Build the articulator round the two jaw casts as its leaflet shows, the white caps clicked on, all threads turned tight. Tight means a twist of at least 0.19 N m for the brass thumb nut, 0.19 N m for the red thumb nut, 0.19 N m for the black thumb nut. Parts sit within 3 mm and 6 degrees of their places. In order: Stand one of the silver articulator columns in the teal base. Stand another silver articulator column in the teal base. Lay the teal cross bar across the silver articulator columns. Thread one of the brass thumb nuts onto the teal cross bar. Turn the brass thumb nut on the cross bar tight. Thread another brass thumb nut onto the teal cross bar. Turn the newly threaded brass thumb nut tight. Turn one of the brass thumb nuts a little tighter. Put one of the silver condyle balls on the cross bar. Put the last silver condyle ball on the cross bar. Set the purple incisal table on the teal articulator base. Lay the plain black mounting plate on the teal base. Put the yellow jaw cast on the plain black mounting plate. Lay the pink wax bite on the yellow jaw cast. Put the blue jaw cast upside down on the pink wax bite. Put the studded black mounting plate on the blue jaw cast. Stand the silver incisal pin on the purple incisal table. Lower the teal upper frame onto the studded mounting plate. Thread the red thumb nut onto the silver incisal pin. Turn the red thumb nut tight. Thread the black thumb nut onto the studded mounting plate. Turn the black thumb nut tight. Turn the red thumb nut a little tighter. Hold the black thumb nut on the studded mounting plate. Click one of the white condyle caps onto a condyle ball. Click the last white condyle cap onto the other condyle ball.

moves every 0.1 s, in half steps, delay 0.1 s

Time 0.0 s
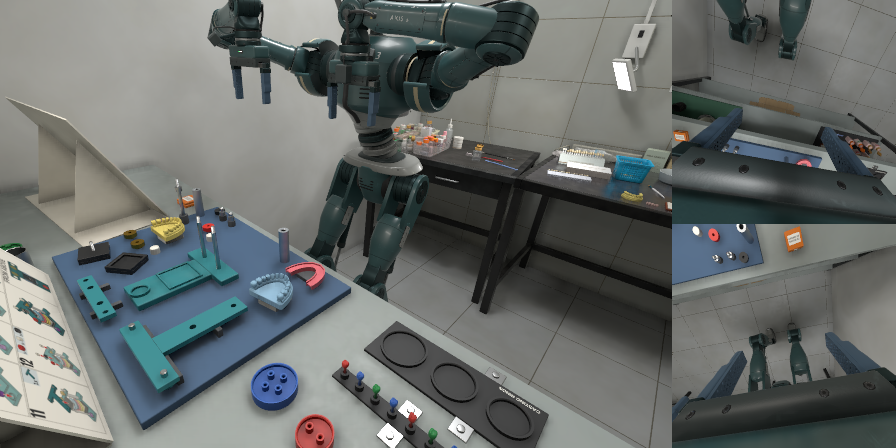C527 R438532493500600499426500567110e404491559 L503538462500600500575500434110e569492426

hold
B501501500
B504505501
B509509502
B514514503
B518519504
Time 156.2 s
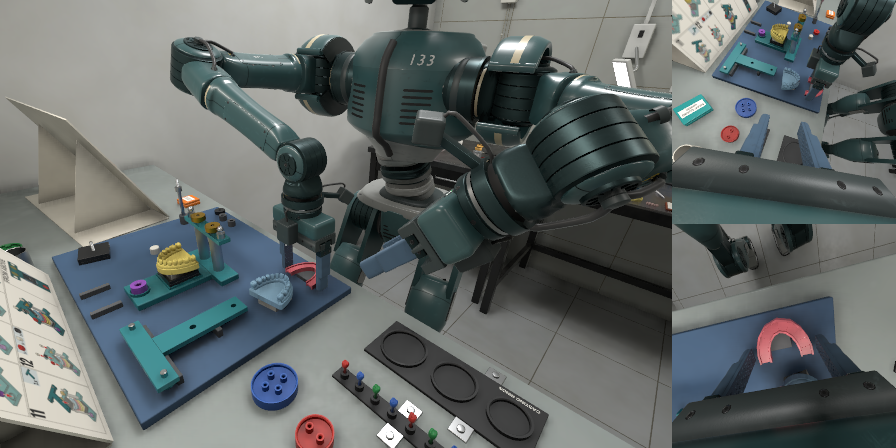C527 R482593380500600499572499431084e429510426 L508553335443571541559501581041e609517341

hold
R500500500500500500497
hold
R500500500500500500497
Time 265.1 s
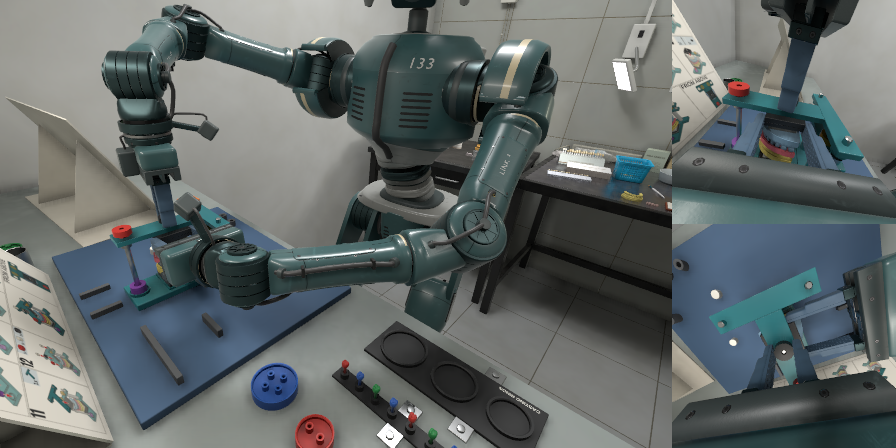C527 R427564377500600499541499409025e416494450 L429570374429517568570501572051e541557356

R500500500500614500500
R500500500500614500500e510480495
R500500500500614500500
R502500500500614498500
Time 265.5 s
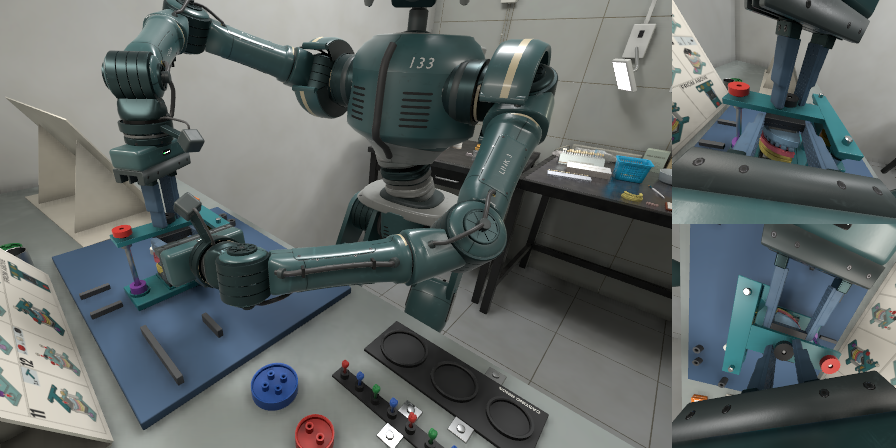C527 R427564377500600499460499408025e418491449 L429570374429517568570501572051e541558356

R500500500500614498500
R500500500500588500500
R500500500500546500500
hold
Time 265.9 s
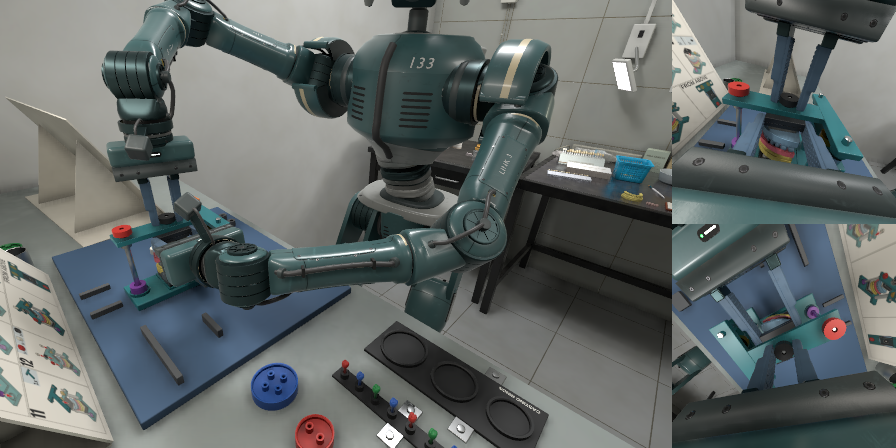C527 R427564377500600499411499455025e419488449 L429570374429517569570501572051e541558356

hold
R500500500500500500510
R500500500500500500509
hold
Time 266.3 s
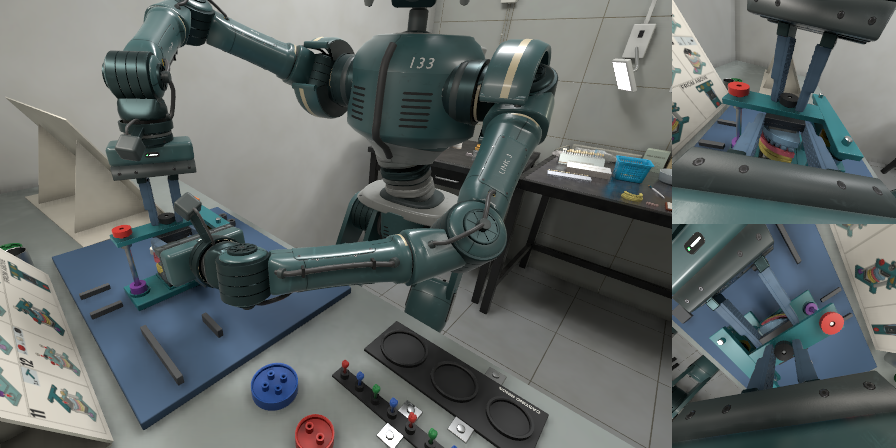C527 R427564377500600499410500457033e419488449 L429570374429517568569501572051e541558356

hold
R500500500500492500500
R500500500500450500500
R500500500500406500500
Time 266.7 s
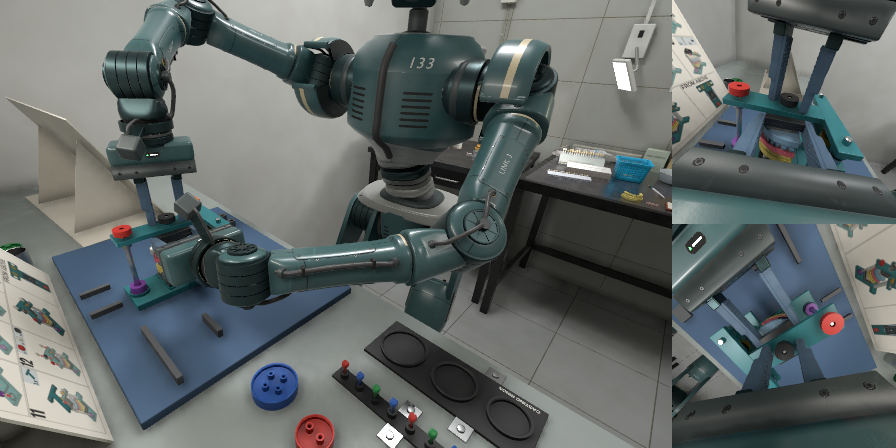C527 R427564377500600499412499452034e419489449 L429570374429517568569501572051e541558356

R500500500500384500500
R500502500500380500500e494514501
R500500500500378500500
R500500500500378500500
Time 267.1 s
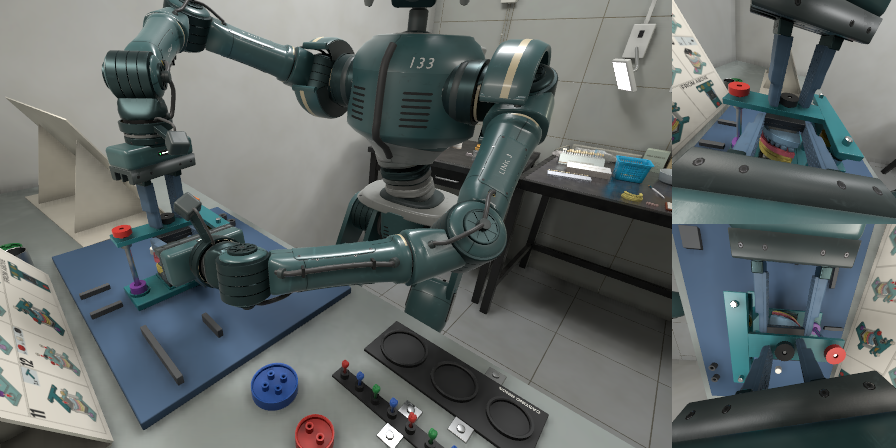C527 R427564377500600499476499403034e417492450 L429570374429517568569501572051e541558356

R500500500500378500500
R498502500500378500500
R500500498500380500500
R500500500500380500500e498506500
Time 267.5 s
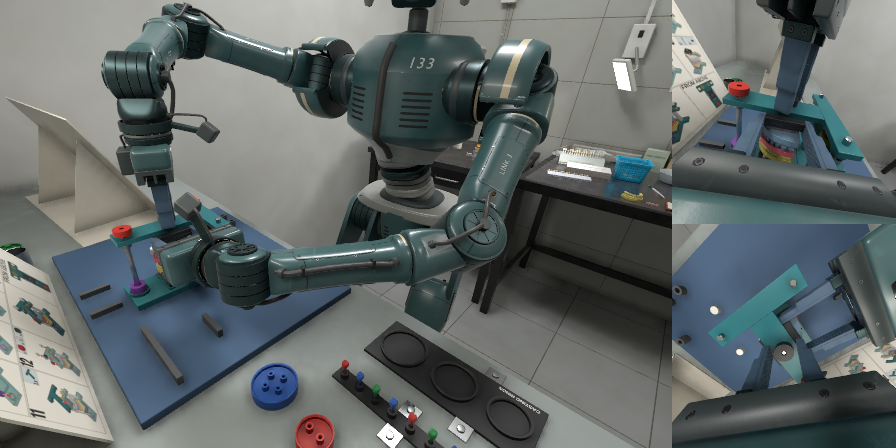C527 R427564377501600499560499420034e416497450 L429570374429517568569501572051e541558356

R500500500498380500500
R500500500498378500500
R500500500500378500500
R500500500500378500500
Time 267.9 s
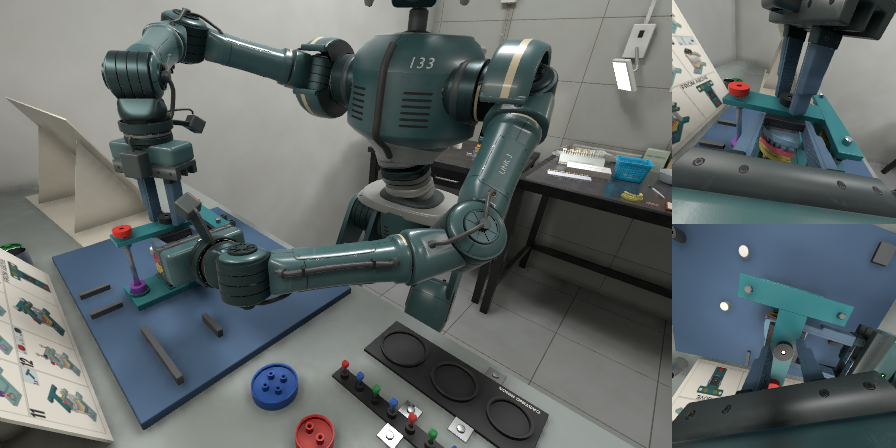C527 R427564377500600499600500495034e415499450 L429570374429517568569501572051e541558356

R500500498500378500500
R500502500500380500500e498508500
R500500500500378500500
R500500500500378500500
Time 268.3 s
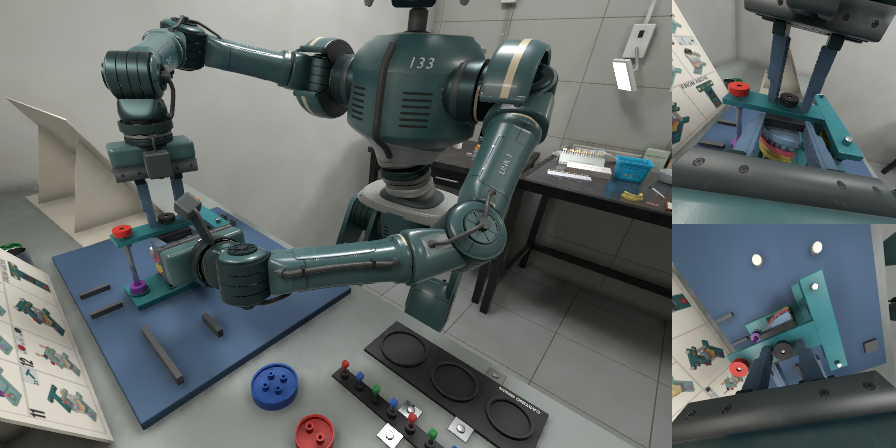C527 R427564376500600499568500574034e414501450 L429570374429517568569501572051e541558356

R500500500500378500500
R500502500500380500500
R500500500500380500500e498506502
R500500500500388500500
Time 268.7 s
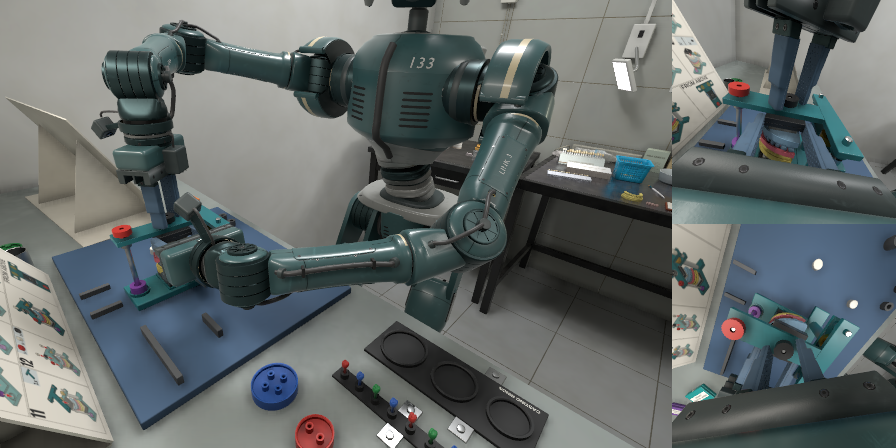C527 R427564377500600499486501599034e414504451 L429570374429517568569501572051e541558356

R500500500500428500500
R500502500500472500500
hold
R500500500500500500500
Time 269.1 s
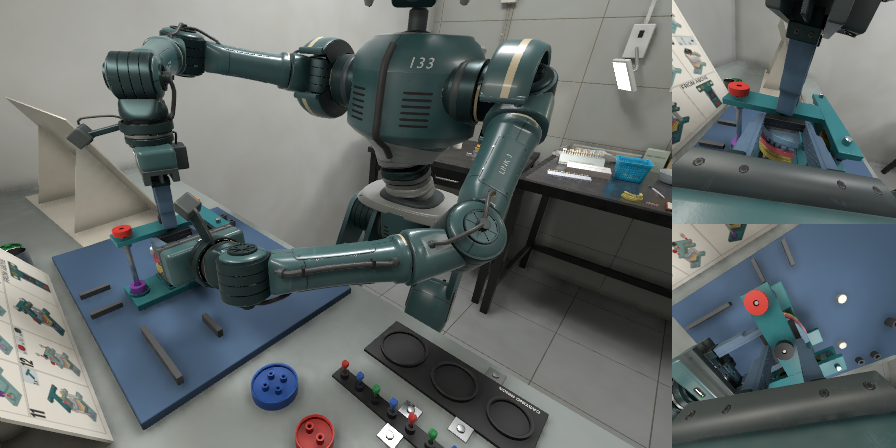C527 R427564377500600499446501584034e414504451 L429570374429517568569501572051e541558356

R500500500500500500466
hold
hold
hold
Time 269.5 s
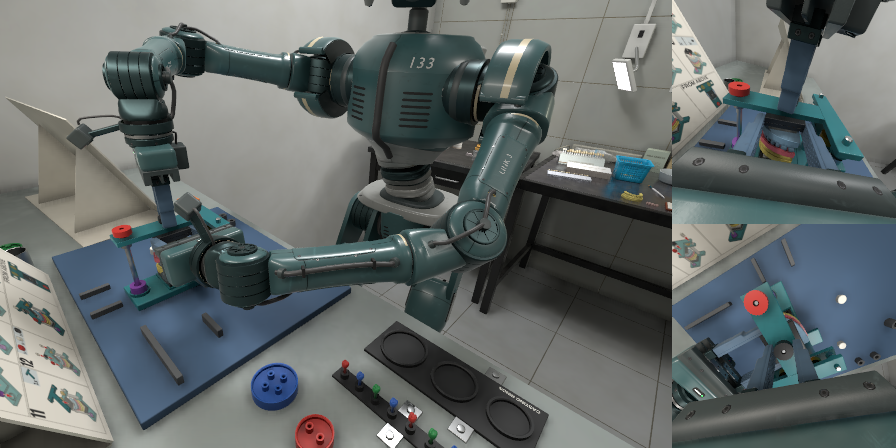C527 R427564377500600499446501584025e414504451 L429570374429517568569501572051e541558356

R500500500500508500500
R500500500500548498500
R500500498500594498500e502490500
R500500498500616500500
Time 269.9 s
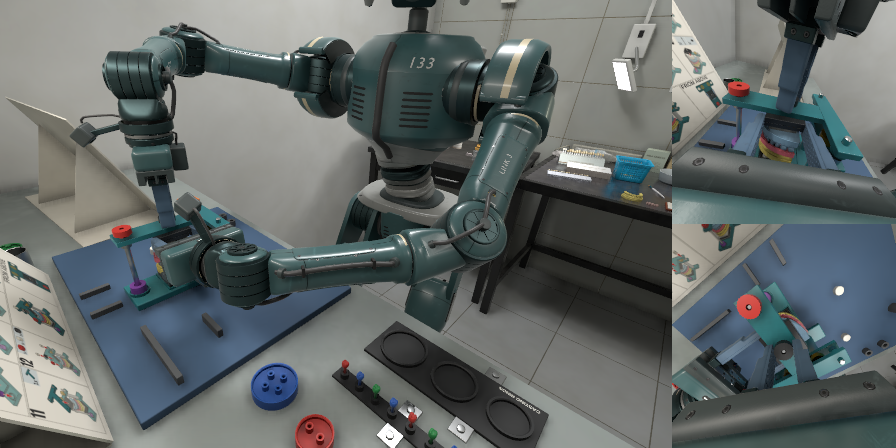C527 R427564377500600499477501597025e414503451 L429570374429517568569500572051e541557356

R500500500500620500500
R500500500500622500500
R498500500500622500500e504486498
R500500500500622500500
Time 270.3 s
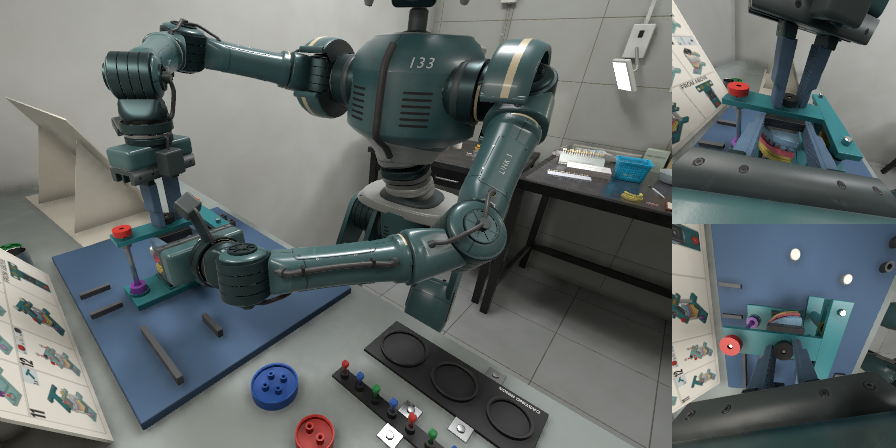C527 R427564377500600499560501580025e414501451 L429570374429517569570500572051e541557356

R500500500500622500500
R500500500500622500500
R500500500500622500500e504486500
R500500500500620498500
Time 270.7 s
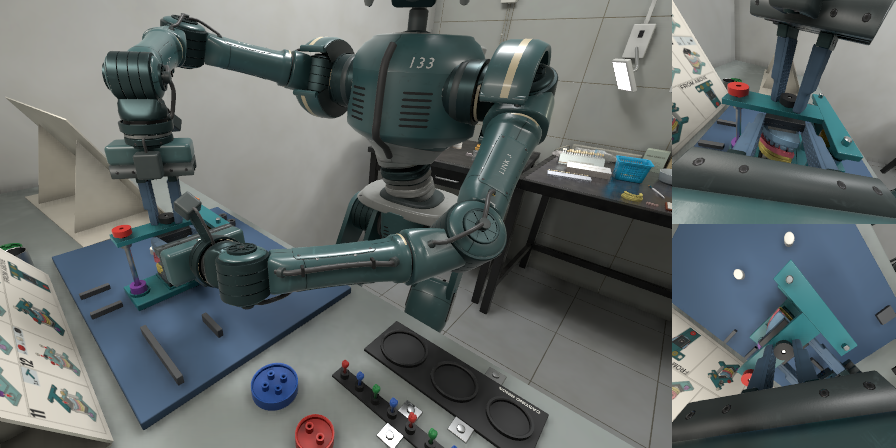C527 R427564376500600499600500505024e415499450 L429570374429517569570501572051e541557356

R500500500500622498500
R500500500502624500500
R500500500502624500500e508482495
R502500500500624500500
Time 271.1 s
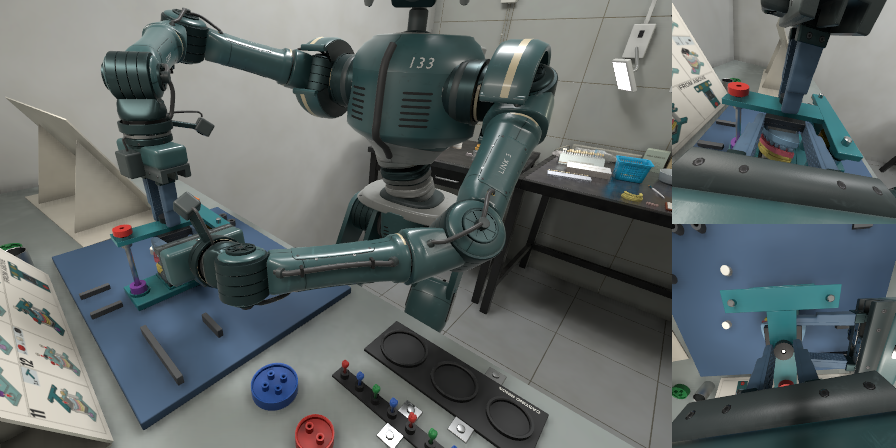C527 R427565377500600500568500427025e416496450 L430570374430517569570501571051e541557356

R502500500500622500500
R500500500500622500500
R498500498500624500500e508480497
R500500498500622500500
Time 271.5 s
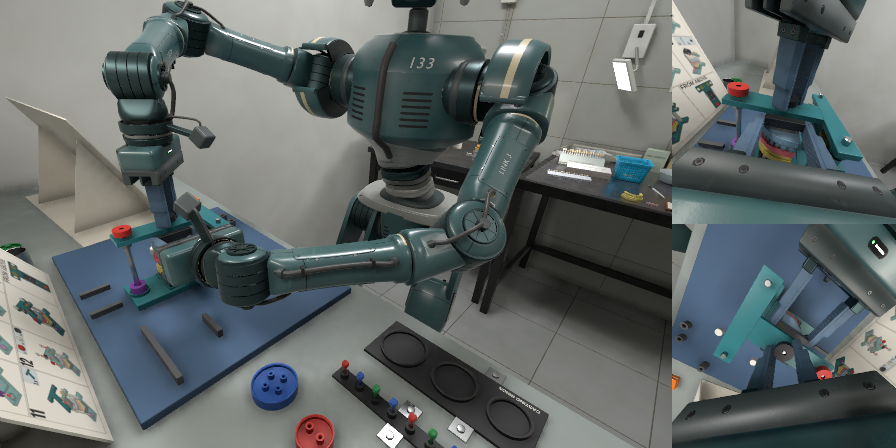C527 R427565377500600499487499401026e417493449 L430570374429517569570501572051e541557357

R500500498500624500500
R500500500500624500500
R498500500500614500500
R498500500500574500500
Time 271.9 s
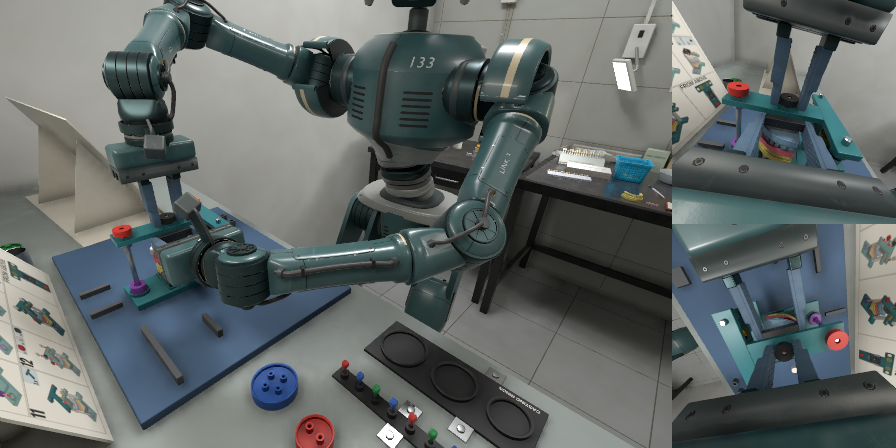C527 R427565377500600499416500446026e419489449 L429570374429517569570501571051e541557357

R500500500500530500500
R500500500
hold
R500500500500500500512
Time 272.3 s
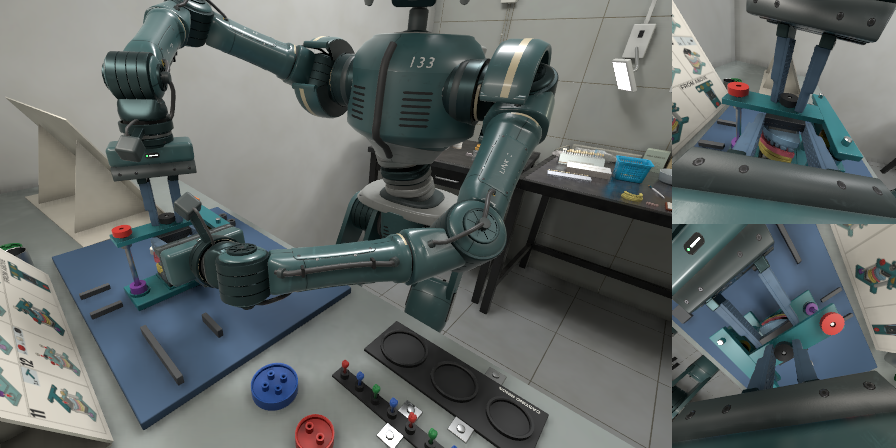C527 R427565377500600499410500457024e419489449 L429570374429517569570501572051e541557357

hold
hold
hold
R500496500
R500482500500496500500
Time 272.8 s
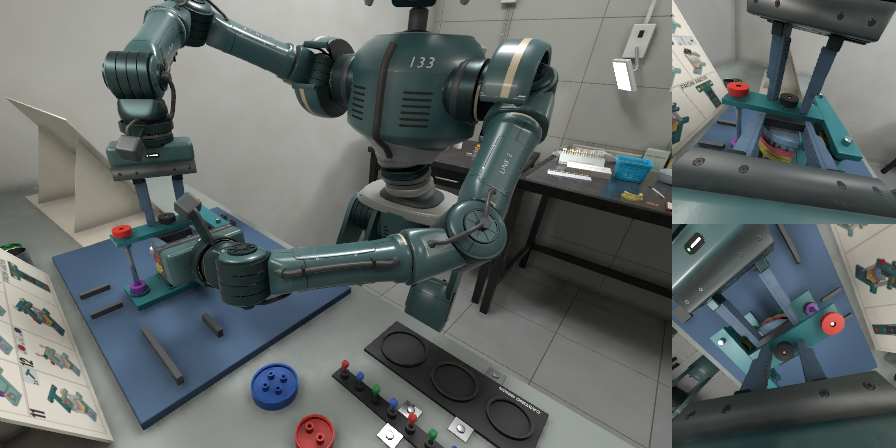C527 R427564377500600499410500457036e419489449 L429570374429517569570501572051e541557357

R498468498500488500500
R496464496500456500500e504488504
R493470493500422500500
R493478491500398500500
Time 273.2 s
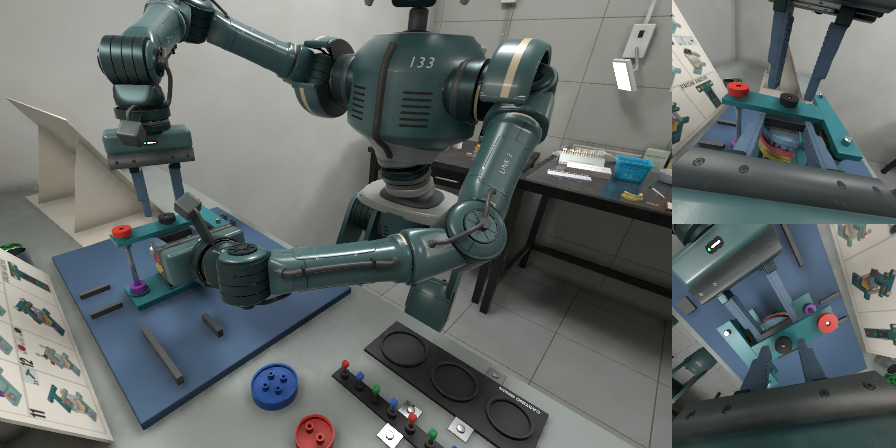C527 R427558376500600499421499438036e419487449 L429570374429517568570501572051e541558356

R491486493500392500500
R491490493500388500500
R491492491500388500500
R491494491500388500500
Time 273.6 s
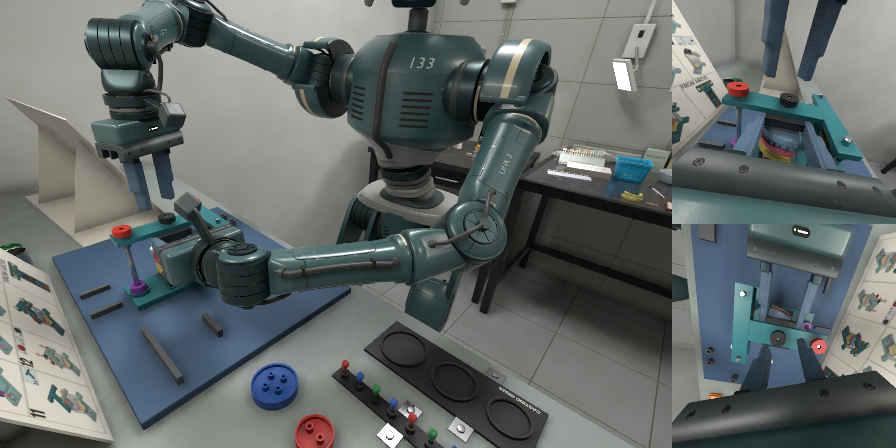C527 R425555375500600499488499401036e418491449 L429570374429517568570501572051e541558356

R491496491500390500500
R493498491500388500500e499510494
R493498491500388500500e501508492
R493498491500390500500e499512494
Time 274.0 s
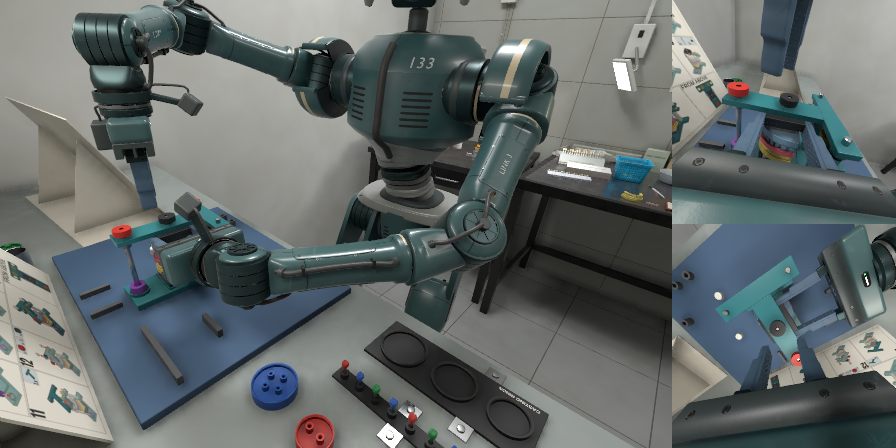C527 R423554373500600500564499423036e418494447 L429570374429517568570501572051e541557356

R491500491500390500500e499514494
R491500493498388500500e498512496
R491500493498388500500
R491500491500390500500
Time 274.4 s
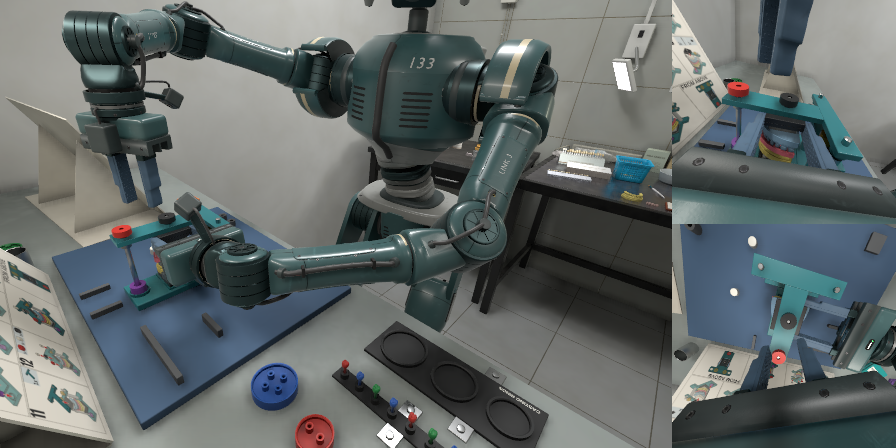C527 R422554371500600499600500493036e417496446 L429570374429517568570501572051e541558356

R493502491500388500500
R493502491500388500500
R491502493500388500500
R491504493500388500500
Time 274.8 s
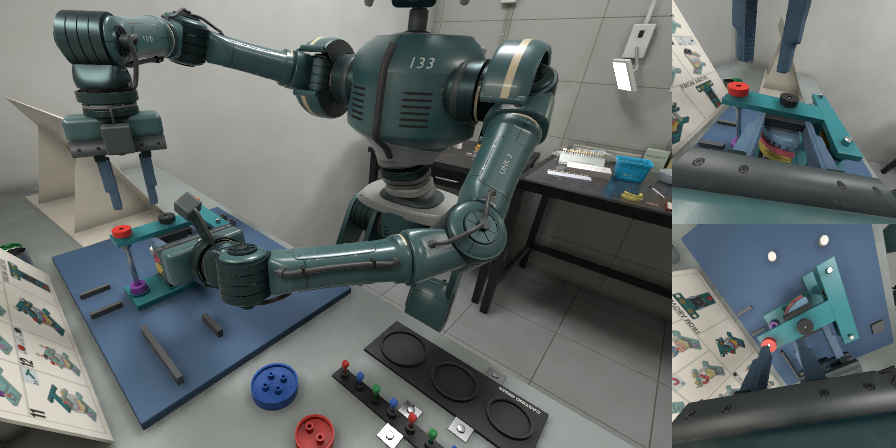C527 R420554369500600499574500567036e417500445 L429570374429517568569501572051e541558356

R493504491500388500500e503506492
R493506491500390500500e503506494
R491504491500388500500e503508492
R491506491500390500500e503508492
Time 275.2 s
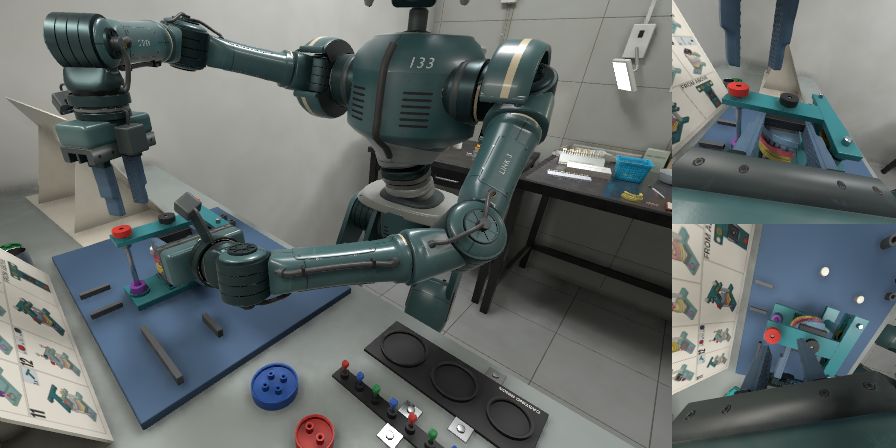C527 R418555368500600499503501600036e418501443 L429570374429517568569501572051e541558356

R491506491500388500500
R491510493500388500500
R493512493500388500500
R493514491500392500500
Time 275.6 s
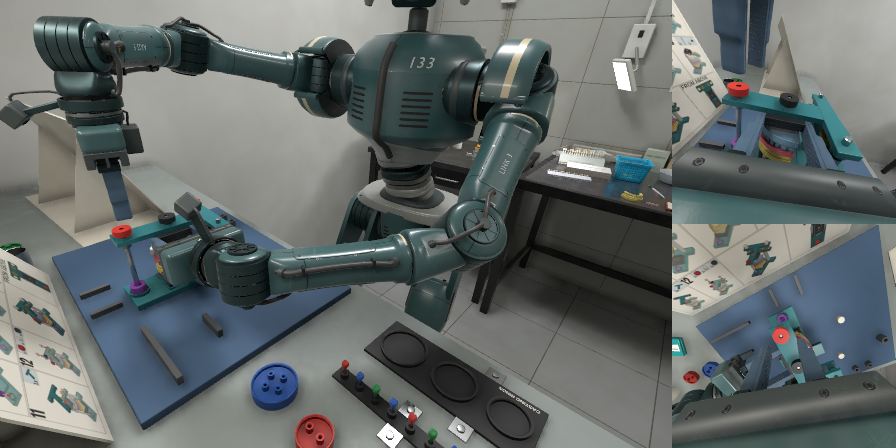C527 R416556366500600500429501571036e418504441 L429570374429517568569501572051e541557356

R493520493500404500500
R496530496500440500500
R498536498500476500500
R500526500
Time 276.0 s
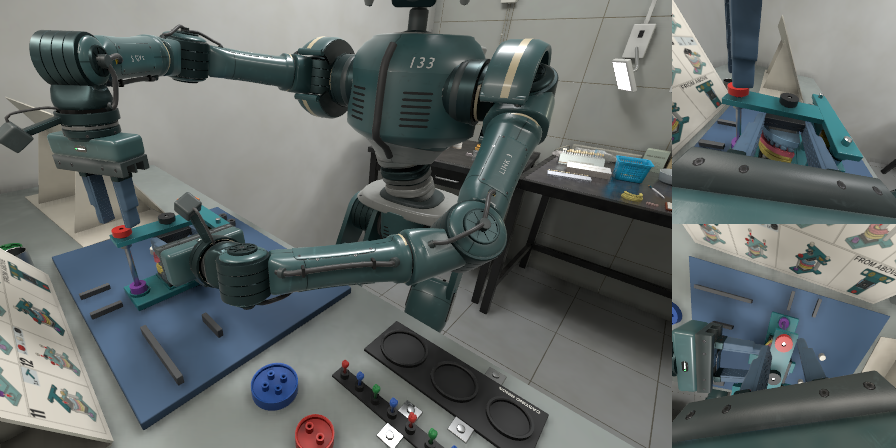C527 R415561365500600500403500522036e418508440 L429570374429517568569501572051e541557356

R500510500
hold
hold
R500500500500500500464
hold
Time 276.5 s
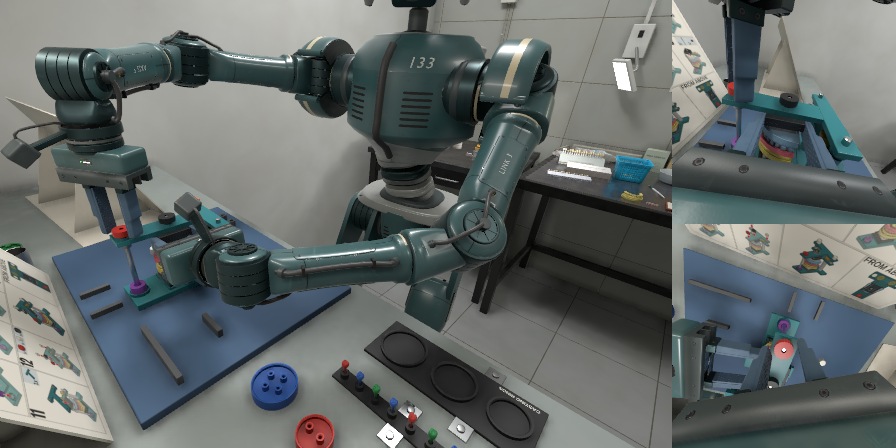C527 R415564365500600500402500522036e418508440 L429570374429517568569501572051e541557356

hold
hold
hold
hold
